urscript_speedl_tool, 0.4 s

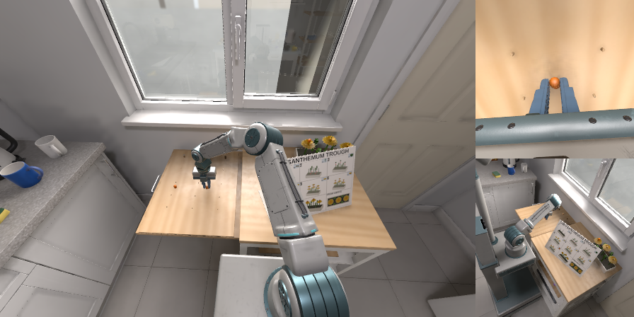R -166 756 531, 0 99 -11, 100 0 -1, 15. Base. Head 3 46. Camera 767, 0 72 70, 100 0 0

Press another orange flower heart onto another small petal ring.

speedl(in_tool([0.062, 0.004, -0.002, -0.03, 0.61, 0.30]), a=5)
rq_move(227)
set_base([0.000, 0.000, 0.000])
set_head([0.00, 0.00])
